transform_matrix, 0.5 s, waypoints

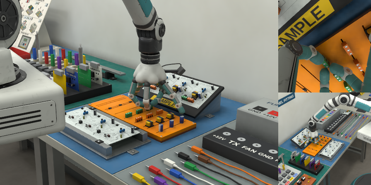R 612 330 10, 0 0 -100, -98 -19 0, 17, tips 0 -16 132, 107 -35 134, 10 14 133, -10 14 133, -109 -35 132. Base. Camera -56 -691 488, 50 80 -33, 85 -52 1
matrix: 0.191 -0.982 0.002 0.612 -0.982 -0.191 0.002 0.330 -0.001 -0.002 -1.000 0.010; gripper: 0.017; thumb: 0.000 -0.016 0.132; index: 0.107 -0.035 0.134; middle: 0.010 0.014 0.133; ring: -0.010 0.014 0.133; little: -0.109 -0.035 0.132
base: 0.000 0.000 0.000

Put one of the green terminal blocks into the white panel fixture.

matrix: 0.191 -0.982 0.002 0.612 -0.982 -0.191 0.001 0.329 -0.001 -0.002 -1.000 0.020; gripper: 0.015; thumb: 0.000 -0.015 0.132; index: 0.105 -0.034 0.135; middle: 0.009 0.013 0.132; ring: -0.009 0.013 0.132; little: -0.106 -0.034 0.135
